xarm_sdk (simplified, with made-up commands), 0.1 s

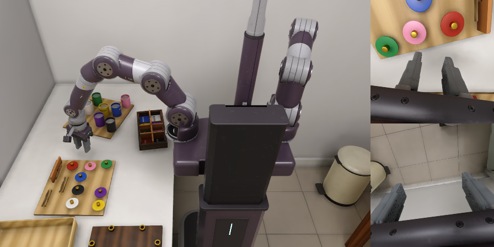R 309 -273 112, 0 0 -100, 0 100 0, 94. L 119 617 101, 0 6 -100, 42 91 6, 35. Base. Camera -809 193 1072, 74 -1 -67, -1 -100 1
right.set_servo_cartesian([308.7, -273.4, 112.5, 179.9, -0.1, -180.0])
right.set_gripper_position(850)
left.set_servo_cartesian([119.5, 617.0, 100.9, 176.7, -1.2, 155.3])
left.set_gripper_position(321)
base.move(0.0, 0.0, 0.0)

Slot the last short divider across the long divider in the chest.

left.set_servo_cartesian([83.8, 661.9, 99.6, 175.5, -1.3, 164.7])
